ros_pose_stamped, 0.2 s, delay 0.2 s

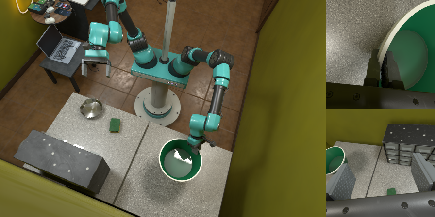R 662 -196 584, 88 23 -42, 24 -97 -2, 94. L 763 365 218, 53 22 -82, 71 -64 29, 8. Camera 1168 176 1408, -46 -4 -89, -25 96 8
right_pose: {position: {x: 0.6624, y: -0.1962, z: 0.5840}, orientation: {x: -0.837, y: -0.096, z: -0.533, w: 0.076}}
right_gripper: {position: 0.0940}
left_pose: {position: {x: 0.7628, y: 0.3653, z: 0.2185}, orientation: {x: 0.854, y: 0.423, z: 0.301, w: 0.019}}
left_gripper: {position: 0.0076}

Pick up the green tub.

right_pose: {position: {x: 0.6623, y: -0.1962, z: 0.5840}, orientation: {x: -0.837, y: -0.096, z: -0.534, w: 0.076}}
left_pose: {position: {x: 0.7325, y: 0.2650, z: 0.2186}, orientation: {x: 0.878, y: 0.372, z: 0.300, w: 0.043}}
left_gripper: {position: 0.0002}
